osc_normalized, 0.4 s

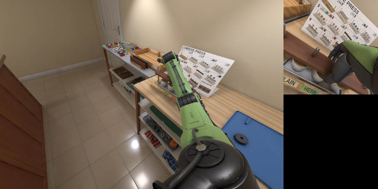R 497 -647 988, -3 -2 -100, -2 -100 2, 53, tips 14 12 125, 24 81 126, 6 81 126, -11 43 56. Base. Head -38 41. Camera 116 -52 1431, 59 -46 -66, -61 -79 0

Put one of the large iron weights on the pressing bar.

[0.000, 0.000, 0.000, 0.000, 0.000, 0.000, -0.38, 0.006, -0.007, 0.001, 0.000, 0.013, 0.000, 0.000, 0.016, 0.000, 0.007, -0.010, 0.046, 0.000, 0.000, 0.000, 0.000, 0.000]
